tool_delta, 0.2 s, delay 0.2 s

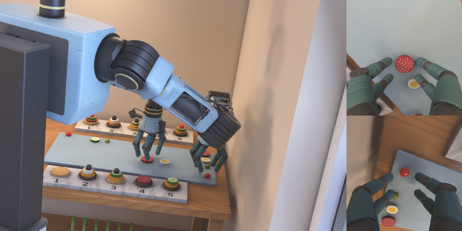R 208 759 1589, 0 100 0, -95 0 -30, 38, tips 19 -27 131, 19 27 131, -19 28 131, -19 -28 131. L 13 759 1640, -1 100 0, 53 0 85, 43, tips 19 30 131, 19 -29 131, -19 -30 131, -19 29 131. Base. Camera 804, 5 35 93, 99 -13 0

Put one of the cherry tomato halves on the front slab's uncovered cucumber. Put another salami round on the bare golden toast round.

R500500516500500500481t500511500i500488500m500488500r500512500 L500501516500500500495t500499500i500502500m500502500r500498500 B500500500
